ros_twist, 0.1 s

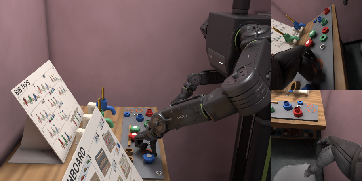R 207 -198 -25, -3 54 -84, 84 -44 -31, 81, tips 13 -10 103, 18 89 104, 3 90 105, -11 90 102, -24 88 86. L 423 188 5, 0 0 -100, -50 87 0, 21, tips 13 -13 90, 14 -57 91, 5 -37 62, -8 -34 56, -18 -33 50. Camera 573 1100 570, -10 -94 -33, -99 10 3

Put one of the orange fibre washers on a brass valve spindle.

right_twist: {linear: {x: 0.000, y: 0.000, z: 0.000}, angular: {x: 0.00, y: 0.00, z: 0.00}}
right_gripper: {position: 0.081}
right_thumb: {thumb_x: 0.000, thumb_y: 0.000, thumb_z: 0.000}
right_index: {index_x: 0.000, index_y: 0.000, index_z: 0.000}
right_middle: {middle_x: 0.000, middle_y: 0.000, middle_z: 0.000}
right_ring: {ring_x: 0.000, ring_y: 0.000, ring_z: 0.000}
right_little: {little_x: 0.000, little_y: 0.000, little_z: 0.000}
left_twist: {linear: {x: -0.003, y: 0.004, z: 0.000}, angular: {x: 0.00, y: 0.00, z: 0.00}}
left_gripper: {position: 0.005}
left_thumb: {thumb_x: 0.000, thumb_y: 0.000, thumb_z: 0.000}
left_index: {index_x: 0.000, index_y: 0.000, index_z: 0.000}
left_middle: {middle_x: 0.000, middle_y: 0.000, middle_z: -0.010}
left_ring: {ring_x: 0.000, ring_y: 0.000, ring_z: -0.010}
left_little: {little_x: 0.003, little_y: 0.007, little_z: -0.014}
